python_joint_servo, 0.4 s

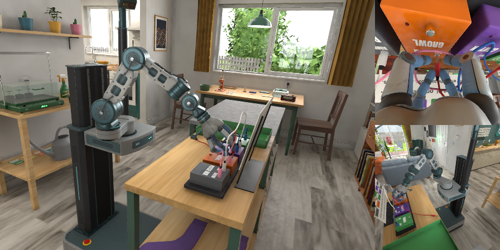R joints 69 -90 22 109 5 3 -39, 647 14 112, 69 17 -70, 33 79 51, 32, tips 0 -32 157, 32 0 157, 0 19 157, -19 0 157. Torso joints 570. Base. Camera 899 -948 517, -41 86 -31, 89 45 6
arm.servo_j([1.210, -1.574, 0.392, 1.908, 0.088, 0.055, -0.681])
arm.gripper.move(0.032)
arm.move_thumb(0.000, -0.032, 0.157)
arm.move_index(0.032, 0.000, 0.157)
arm.move_middle(0.000, 0.019, 0.157)
arm.move_ring(-0.019, 0.000, 0.157)
torso.move(0.570)
base.move(0.000, 0.000, 0.000)

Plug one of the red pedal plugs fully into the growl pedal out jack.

arm.servo_j([1.207, -1.570, 0.422, 1.917, 0.088, 0.019, -0.678])
arm.gripper.move(0.018)
arm.move_index(0.033, 0.000, 0.157)
arm.move_middle(0.000, 0.006, 0.150)
arm.move_ring(-0.006, 0.000, 0.150)
